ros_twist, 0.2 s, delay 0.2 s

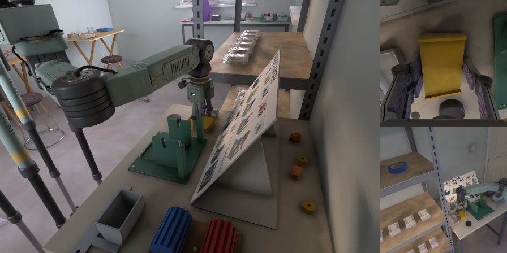R 687 62 27, 0 0 -100, -44 -90 0, 57. Base. Camera 765 -600 435, -15 83 -54, 99 14 -5

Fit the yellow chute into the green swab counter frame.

twist: {linear: {x: 0.000, y: 0.000, z: 0.000}, angular: {x: 0.00, y: 0.00, z: 0.00}}
gripper: {position: 0.048}
cmd_vel: {linear: {x: 0.000, y: 0.000}, angular: {z: 0.00}}
